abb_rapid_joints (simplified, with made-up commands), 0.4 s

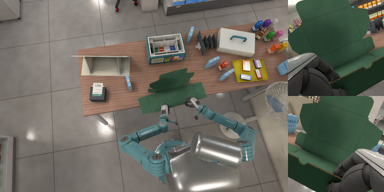R joints 26 41 -53 118 6 -45 69, 463 -87 835, 19 44 -88, 96 10 26, 0, tips 15 39 125, 22 54 126, 4 54 125. L joints 42 40 -78 121 -12 -65 102, 446 65 835, 28 -39 -88, -96 -10 -26, 5, tips 16 -35 124, 21 -56 126, 5 -55 125. Torso joints 302. Base. Camera 134 309 2278, 29 -5 -96, -15 -99 0
T_ROB_R: MoveAbsJ [26.1,40.9,-52.5,117.6,6.3,-44.9,69.2], v10, fine, tool0;
T_ROB_R: g_MoveTo 0.2;
T_ROB_R: Set_thumb [15.1,38.5,124.9];
T_ROB_R: Set_index [21.5,53.6,125.9];
T_ROB_R: Set_middle [4.4,53.9,125.4];
T_ROB_L: MoveAbsJ [41.6,39.6,-78.1,121.5,-12.2,-64.8,101.8], v10, fine, tool0;
T_ROB_L: g_MoveTo 5.1;
T_ROB_L: Set_thumb [15.6,-35.3,124.3];
T_ROB_L: Set_index [21.2,-55.8,125.6];
T_ROB_L: Set_middle [4.6,-55.1,125.4];
Set_torso [302.0];
Set_base [0.0,0.0,0.0];

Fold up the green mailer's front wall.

T_ROB_R: g_MoveTo 0.0;
T_ROB_R: Set_thumb [16.1,54.1,119.0];
T_ROB_R: Set_index [20.6,44.4,122.0];
T_ROB_R: Set_middle [4.3,50.1,122.6];
T_ROB_L: g_MoveTo 0.0;
T_ROB_L: Set_thumb [15.6,-38.9,123.5];
T_ROB_L: Set_index [21.2,-49.8,125.6];
T_ROB_L: Set_middle [4.5,-51.6,124.7];
